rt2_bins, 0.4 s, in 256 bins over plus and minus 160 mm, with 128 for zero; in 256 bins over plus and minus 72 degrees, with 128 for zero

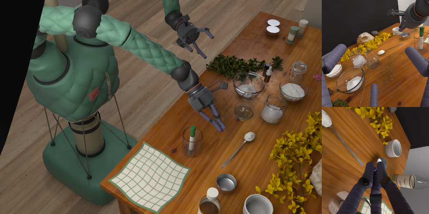R 773 -9 144, 81 -13 -57, 56 -9 82, 8. L 544 255 223, 89 -45 -7, -43 -89 18, 102. Camera 1023 -748 1023, -39 57 -72, 82 57 0

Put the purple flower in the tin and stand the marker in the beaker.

0 169 74 107 130 139 141 255 128 128 128 128 128 128 0
